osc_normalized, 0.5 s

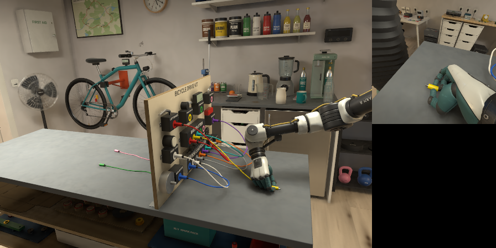R 263 -460 -4, -40 27 -88, 55 84 0, 1, tips 18 35 105, 19 57 107, 6 44 68, -10 40 60, -21 41 55. Base. Camera 688 410 560, -10 -95 -29, -99 12 -5

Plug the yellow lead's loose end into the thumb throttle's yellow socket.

[0.010, -0.004, 0.148, -0.009, 0.008, -0.014, 1.00, 0.000, 0.001, 0.004, 0.002, -0.006, 0.000, 0.000, 0.007, -0.023, 0.001, 0.008, -0.015, -0.004, 0.006, -0.015, 0.000, 0.000, 0.000]
